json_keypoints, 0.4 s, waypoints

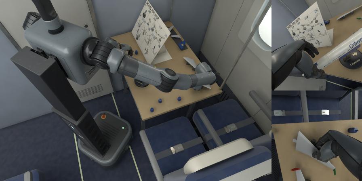R 499 -591 881, 70 13 -71, -71 -5 -71, 3, tips 17 39 123, 25 58 125, 6 59 125, -13 40 65. L 342 -127 1040, 0 4 -100, -100 6 0, 56, tips 17 -10 124, 27 -82 124, 6 -83 124, -13 -40 67. Base. Camera -320 -660 1939, 44 33 -84, 52 -85 -6
{"right": {"points": [415.4, -606.2, 965.5, 507.3, -590.5, 889.0, 490.9, -591.6, 872.6], "thumb": [16.7, 38.7, 123.4], "index": [24.5, 58.3, 124.6], "middle": [5.6, 58.7, 124.7], "ring": [-13.1, 40.3, 65.1]}, "left": {"points": [341.4, -131.5, 1160.3, 304.1, -124.7, 1040.3, 379.8, -129.2, 1040.5], "thumb": [16.7, -10.2, 123.6], "index": [26.8, -82.5, 124.4], "middle": [5.6, -82.7, 124.3], "ring": [-13.1, -40.4, 66.6]}, "base": [0.0, 0.0, 0.000]}

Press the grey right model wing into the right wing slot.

{"right": {"points": [415.5, -605.7, 972.5, 506.3, -590.0, 895.0, 492.1, -590.9, 880.8], "thumb": [17.6, 48.6, 120.1], "index": [24.5, 53.8, 123.1], "middle": [5.6, 52.9, 121.8], "ring": [-13.2, 40.3, 61.2]}, "left": {"points": [341.1, -131.3, 1160.3, 304.3, -124.6, 1040.3, 379.6, -129.2, 1040.6], "thumb": [16.6, -9.1, 123.6], "index": [26.7, -82.4, 124.4], "middle": [5.6, -81.9, 124.8], "ring": [-13.3, -40.4, 66.7]}}
